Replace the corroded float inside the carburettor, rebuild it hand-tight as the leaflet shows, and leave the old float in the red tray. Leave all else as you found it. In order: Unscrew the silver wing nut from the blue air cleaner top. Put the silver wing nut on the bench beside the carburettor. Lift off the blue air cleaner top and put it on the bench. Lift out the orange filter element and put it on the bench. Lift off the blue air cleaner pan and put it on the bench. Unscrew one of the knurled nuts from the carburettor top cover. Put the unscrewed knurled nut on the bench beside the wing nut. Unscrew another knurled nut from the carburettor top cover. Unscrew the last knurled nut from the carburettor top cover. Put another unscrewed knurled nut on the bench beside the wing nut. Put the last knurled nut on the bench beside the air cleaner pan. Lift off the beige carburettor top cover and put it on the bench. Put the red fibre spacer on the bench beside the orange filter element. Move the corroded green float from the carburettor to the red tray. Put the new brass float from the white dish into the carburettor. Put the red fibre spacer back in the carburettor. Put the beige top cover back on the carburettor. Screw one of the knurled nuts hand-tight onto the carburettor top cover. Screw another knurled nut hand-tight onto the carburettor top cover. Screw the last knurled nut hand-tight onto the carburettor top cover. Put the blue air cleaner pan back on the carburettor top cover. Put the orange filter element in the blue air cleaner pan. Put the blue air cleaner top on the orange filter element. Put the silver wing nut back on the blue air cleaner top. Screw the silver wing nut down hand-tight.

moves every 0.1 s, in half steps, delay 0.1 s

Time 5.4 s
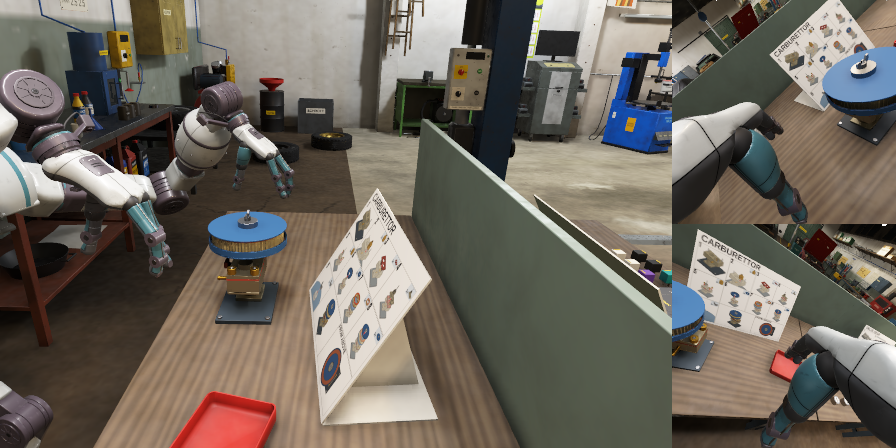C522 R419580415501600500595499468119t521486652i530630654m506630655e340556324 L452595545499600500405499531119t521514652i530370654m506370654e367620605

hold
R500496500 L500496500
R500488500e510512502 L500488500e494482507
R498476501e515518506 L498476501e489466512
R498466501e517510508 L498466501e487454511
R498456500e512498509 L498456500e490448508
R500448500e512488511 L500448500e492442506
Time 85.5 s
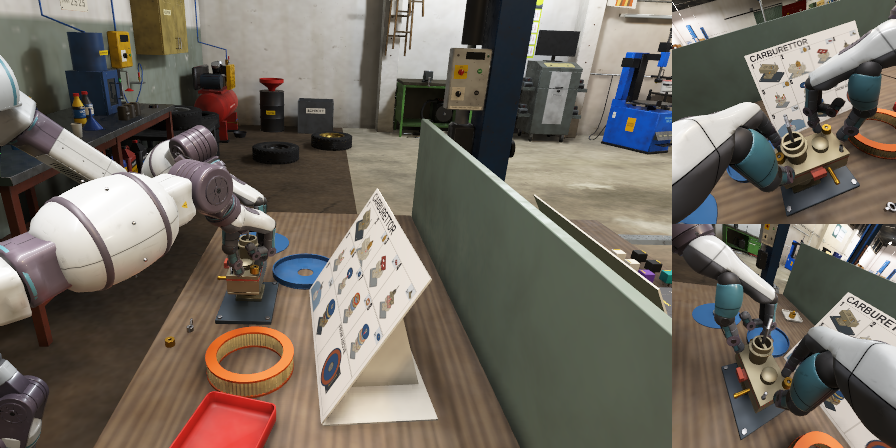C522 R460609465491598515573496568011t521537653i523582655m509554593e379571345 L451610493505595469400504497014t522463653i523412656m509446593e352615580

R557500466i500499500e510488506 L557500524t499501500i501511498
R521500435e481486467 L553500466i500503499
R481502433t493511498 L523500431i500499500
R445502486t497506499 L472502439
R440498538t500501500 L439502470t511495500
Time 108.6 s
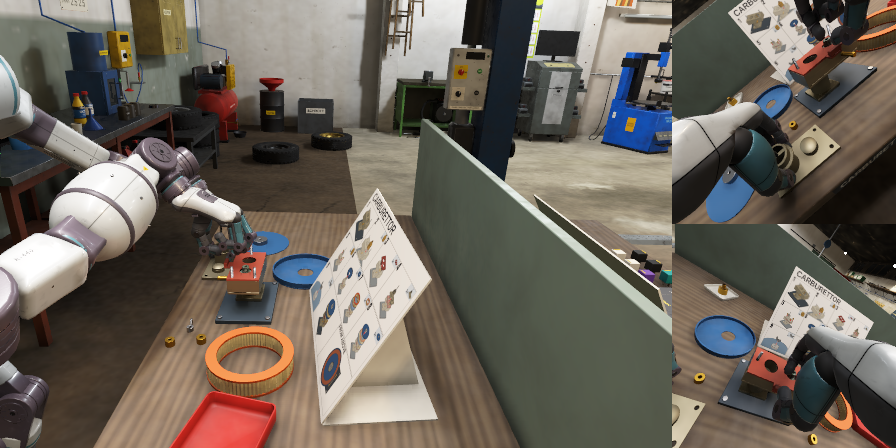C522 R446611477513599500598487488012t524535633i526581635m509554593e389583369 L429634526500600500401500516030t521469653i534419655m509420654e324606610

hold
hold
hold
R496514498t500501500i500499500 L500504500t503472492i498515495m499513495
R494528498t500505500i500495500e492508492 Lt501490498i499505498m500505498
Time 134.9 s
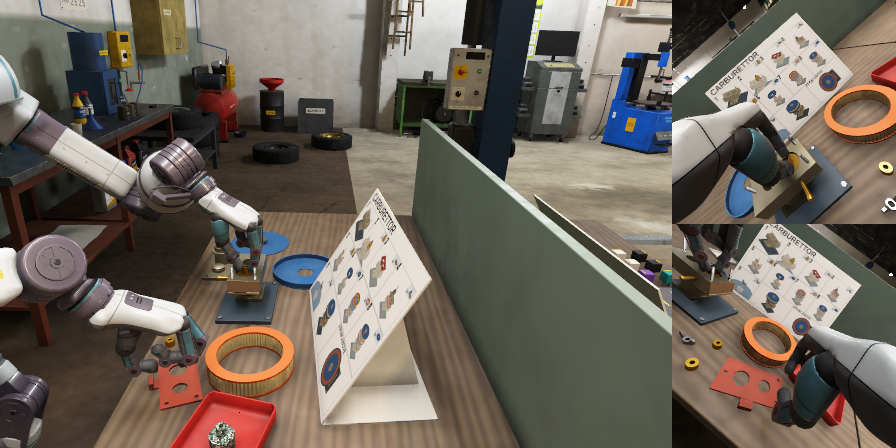C522 R436626402510599504597490521015t524533633i526582635m508555593e330559307 L454613472512599503402511516000t523455653i525427654m509444579e368611564

R467508531500498496500t500499500i500499500
R469508529t501502499i501496499m500500498
R473512523502500498500t500502500i500500499m500499500
R479516519502500498500t500503499i500498499
R486524511t500501501i500502501m500500501
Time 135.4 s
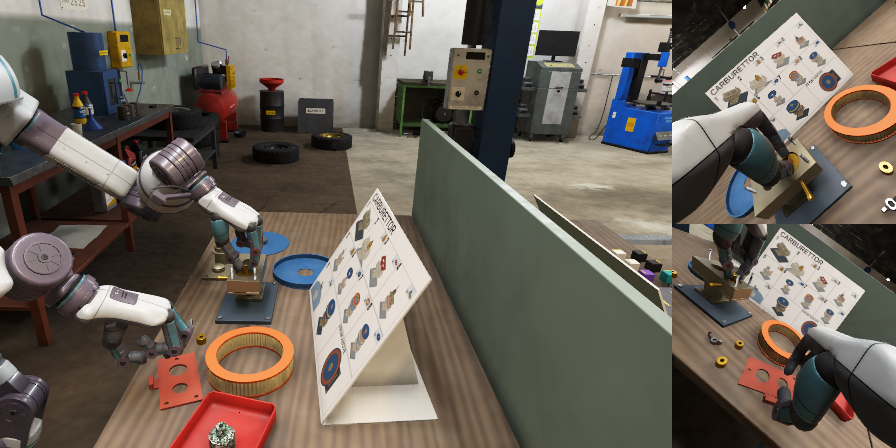C522 R429629409512599505597487522011t524535633i526580634m508554592e329561307 L454613472512599503402511516000t523455653i525427654m509444579e368611564

R490528508
R496530504t500499500
R498530502 Lt502483494i502515495
R500524500
R500516500
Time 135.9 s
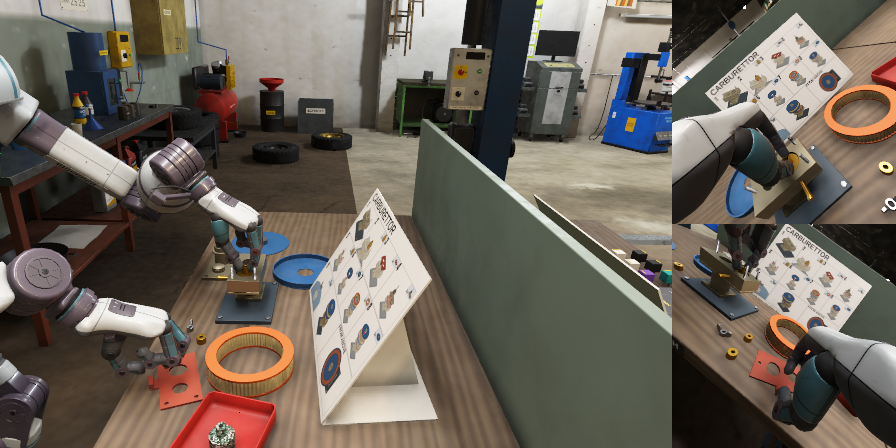C522 R427636410513599505597487522012t524535633i526581636m508554593e329565308 L454613472512599503402511516000t523455653i525427654m509444579e368611564

R500508500
hold
hold
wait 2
R498476496500498500500e498480494 L500502500t502491498i501508498
R496456492e492466488 Lt501500500i500501500
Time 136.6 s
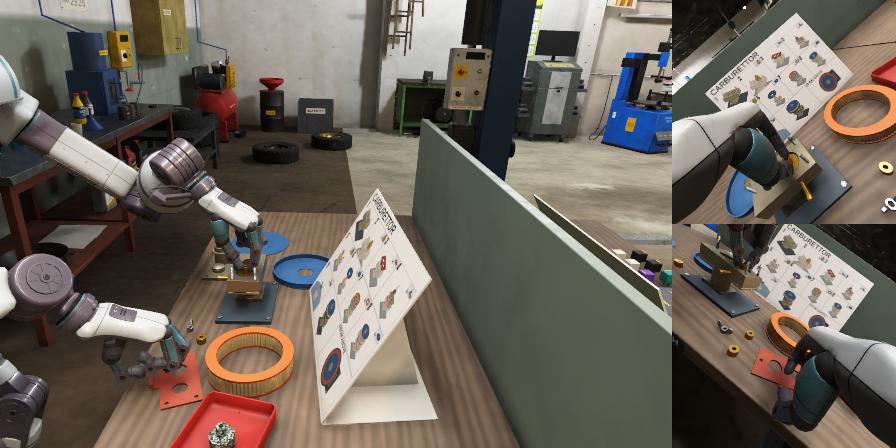C522 R427637410513599505597487522012t524535633i526581636m508554593e329566309 L454613472512599503402511516000t522455653i524427654m509444579e368611564

R495452486500498498500 L500502500t500501500i500499500
R493476484
R496510488 Lt500501500
R500536498 Lt500502500i500500499
R500536504 Lt500507500i499496499m500500501
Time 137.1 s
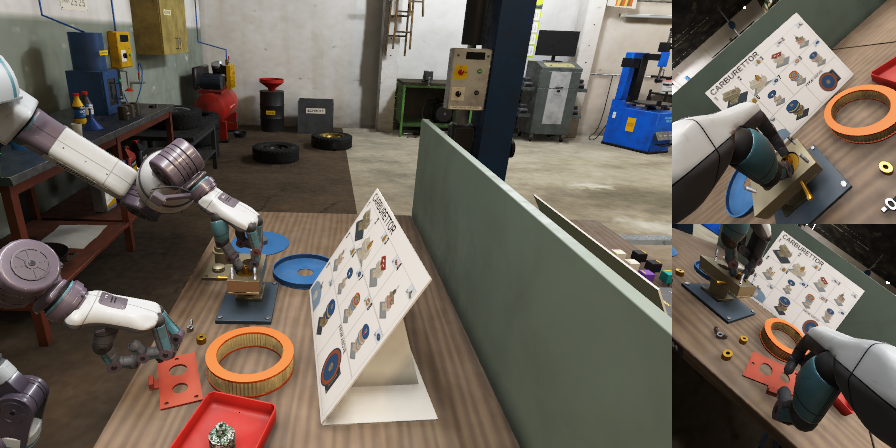C522 R426631407514599505596486523012t524535633i526581636m508554593e326560306 L454613472512599503402511516002t522456653i524424655m509444579e368611564

L500498498t500512500i499492500m500499504
L500478496t500514501m500501508
L500454496t499514501i499497500m500501505
L498434502t500507501i500501500m500503506
L491432518500500502500t500498500m500501506
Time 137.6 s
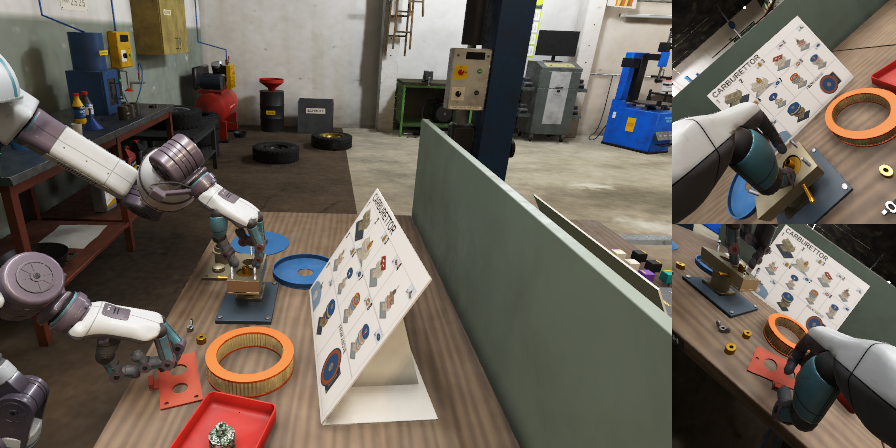C522 R426635408513599505596486523012t524535633i526581636m508554593e326562307 L455609471512599503402511516018t522469653i523417654m509445586e370609563

L478458551500498504500t500496500m500500506
L463486583500500506500m500500503
L452502600498500506500t500498500m499499502e449502586
R500498502500498500500 L450496604498500506500e446496590
L452494600498500508500e445492586
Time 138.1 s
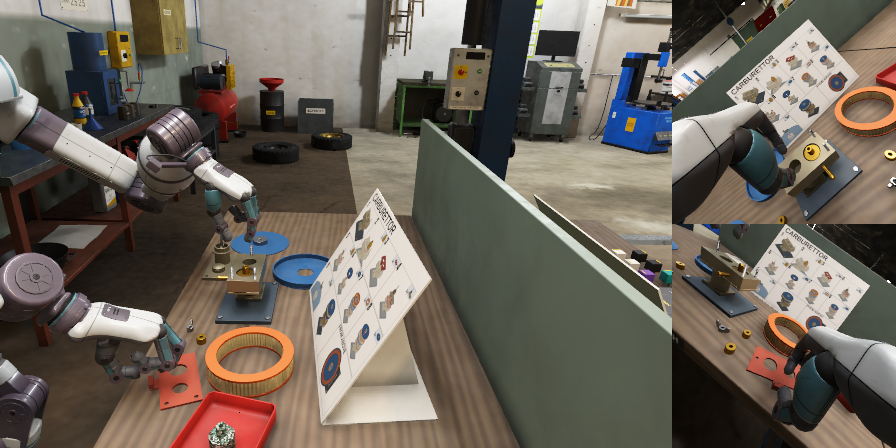C522 R426635408513599505596486523012t524535633i526581636m508554593e326562307 L448601485509600502402509516014t522467653i523418654m509446592e366607574

L454496598500500508500
L454496598500498508500
L452496600498498508500
L450494604498500508500
L452496602498500508500
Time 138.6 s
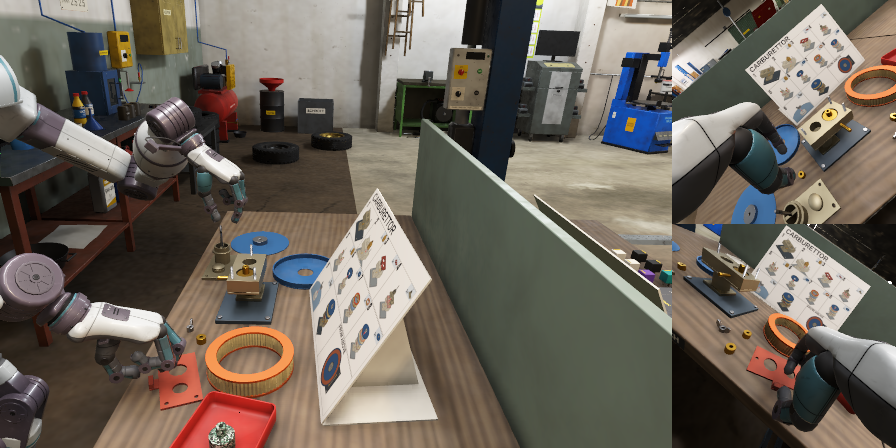C522 R426635408513599505596486524012t524535633i526581636m508554593e326562307 L435599510504600501401504516014t522466653i523418654m508445593e350605595

L465498573500500508500
L483498537
L498500510
hold
hold
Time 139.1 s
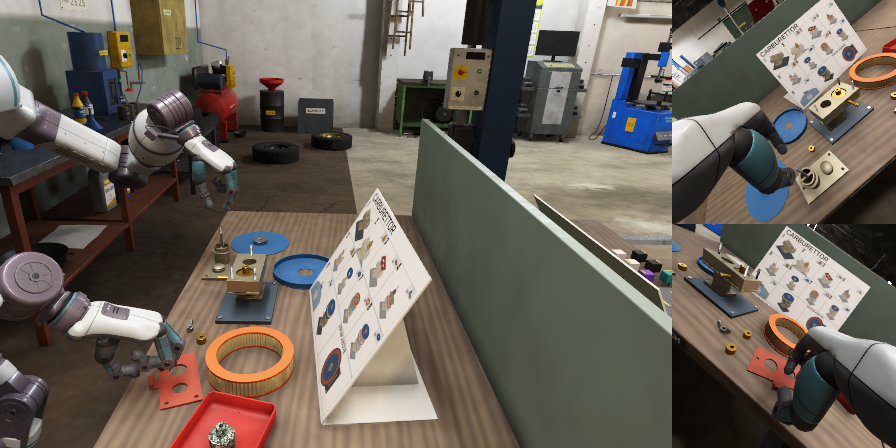C522 R426635408513599505596486524012t524535633i526581636m508554593e326562307 L428599526500600500401500516014t522466653i523418654m508445593e338601607

hold
L498500502
hold
hold
hold
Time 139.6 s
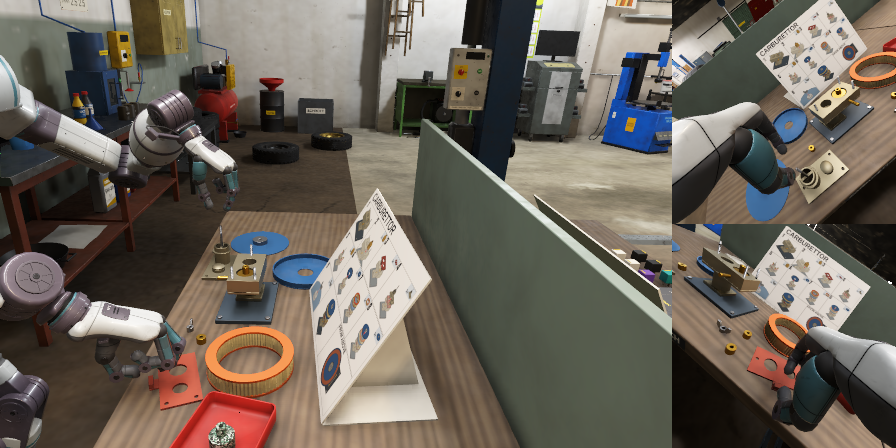C522 R426635408513599505596486524012t524535633i526581636m508554593e326562307 L428599526500600500401500516014t522466653i523418654m508445593e339601607

Lt500502501i500497501
Lt499511502i500487503m500499511
Lt499528503i503472503m499486539
Lt500535500i508463499m498450556
Lt501534496i508470497m501435545
Li507482496m502445519
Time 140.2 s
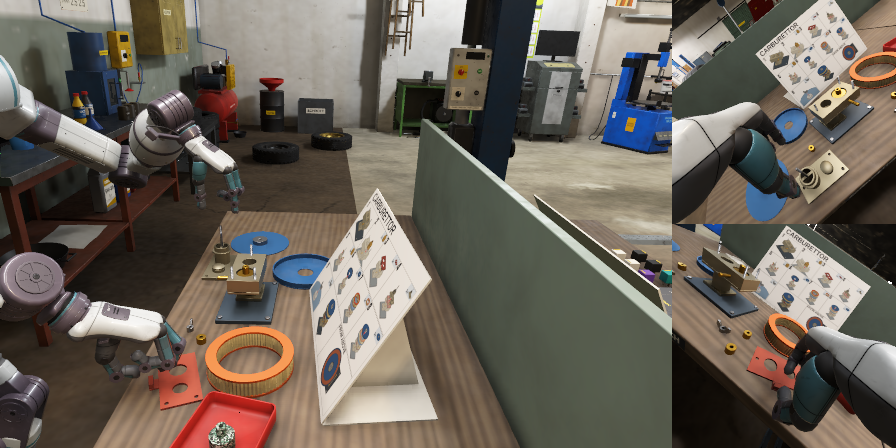C522 R426635408513599505596486524012t524535633i526581636m508554593e326562307 L428599526500600500401500516064t521493656i527388658m507428636e339601607

Lt500511497m502470502
Lm501487499
hold
hold
hold
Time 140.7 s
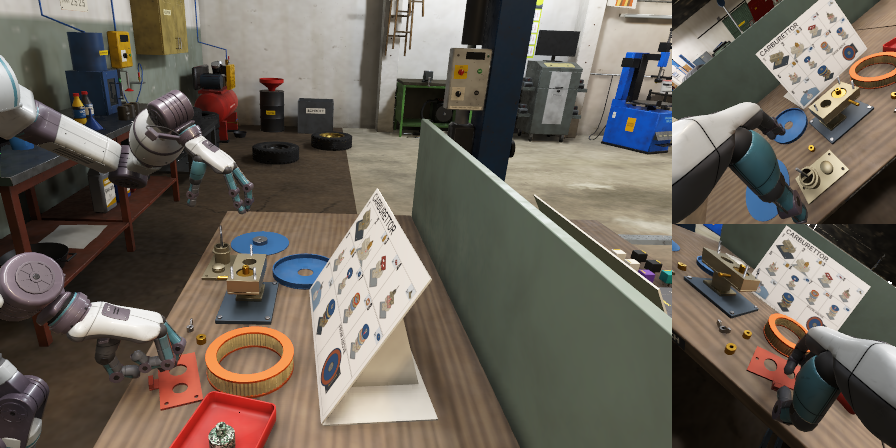C522 R426635408513599505596486524012t524535633i526581636m508554593e326562307 L428599526500600500401500516119t521514652i533375655m509370655e339601607

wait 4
R500516500500502500500t500501501i500498500 Lt500493502i500499500m500502500
R500530500t500505500i500495500 L500502500t500489502i500503500m500505500
R500534502i500495500 L500506500498500500500t500487501i500506499m500508499
R500524500i500495500 L500510500t500488500i500509499m500510500
R500512500i501495500 L500514500t500490499i500509499m500511500
R500504500t500501500i501495500 L500516500t500490500i500509500m500511500
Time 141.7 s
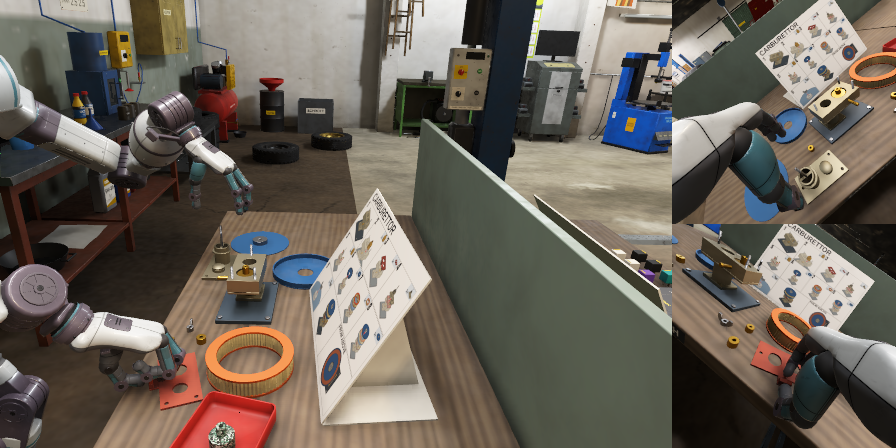C522 R426641408513599505596486523005t524539633i526576636m508554593e327565307 L428600526500600500401500516099t521499653i533382655m509378654e338601607

Rt500503500i501495500 L500516500t500493500i500510500m500511500
Rt500504500i500495500 L500516500t500493500i500510500m500510500
Rt500504500i500495500 L500514500i500505500m500510500
Rt500504500i500496500 L500514500t500496500i500505500m500505500
Rt501506497i502493496m500500499 L500512500t500501500i500501500m501500500
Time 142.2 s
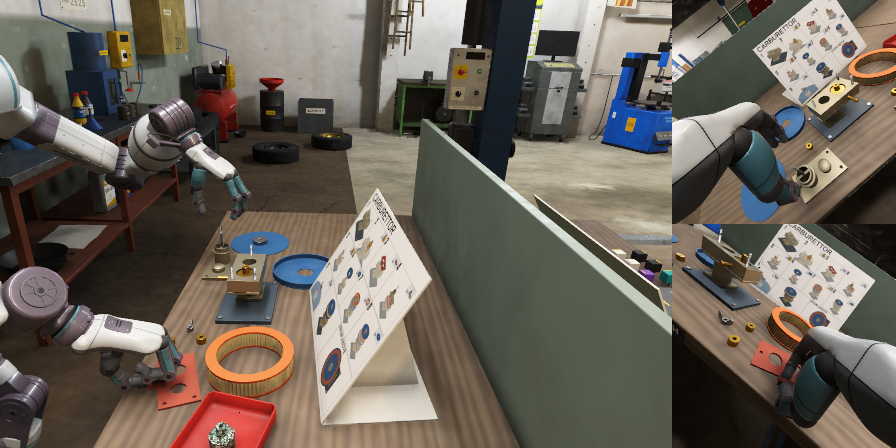C522 R426641408513599505596486523000t524543633i527568636m508554593e327565308 L428604526500600500401500516071t521487653i533397654m509396654e336603607

Rt502514492i503486491m500499496 L500510500t500493500i500505500m500502500
Rt503520488i504481486 L500508500t500499500i501501500m500502500
R500498500m500500496 L500506500t500497500i500502500
R500488498t503521489i504480487m500500496 Lt500501500i500499500m500501500
R500468498m500500496 Lt500501500
